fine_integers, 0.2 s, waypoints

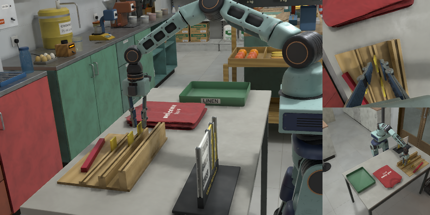R 648 -69 916, 1 2 -100, -100 2 -1, 28. Base. Camera 90 1330 1498, 29 -90 -33, -96 -29 -7
64778,-6881,91580,-21920,22269,146,2800,0,0,0

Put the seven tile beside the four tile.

64805,-6850,91126,-21907,22267,136,0,12,30,-1
